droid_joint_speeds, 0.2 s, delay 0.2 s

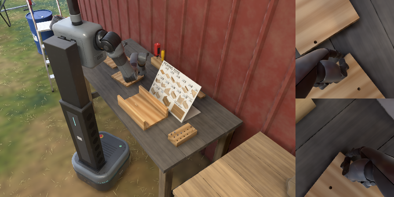R joints 13 15 -30 81 28 -70 132, 549 -92 845, 26 77 -59, -7 -59 -80, 0, tips 35 77 94, 30 117 117, 6 40 65, -13 38 60. L joints 57 30 -90 63 91 -43 114, 585 51 846, -14 -80 -58, -22 -55 81, 0, tips 35 -78 94, 30 -118 117, 6 -40 65, -13 -38 59. Torso joints 837. Base. Camera -907 -1074 2048, 64 40 -66, 51 -86 -1

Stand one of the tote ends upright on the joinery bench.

[-0.13, 0.14, -0.05, 0.50, -0.11, -0.15, 0.17, 1.00, 0.000, 0.000, 0.000, 0.000, -0.006, 0.001, 0.000, 0.000, 0.000, 0.000, 0.000, 0.000, 0.14, 0.44, -0.13, 0.74, -0.42, 0.21, 0.55, 1.00, 0.000, 0.000, 0.000, 0.000, 0.011, 0.008, 0.000, 0.000, 0.000, 0.000, 0.000, 0.000, -0.003, 0.000, 0.000, 0.00]
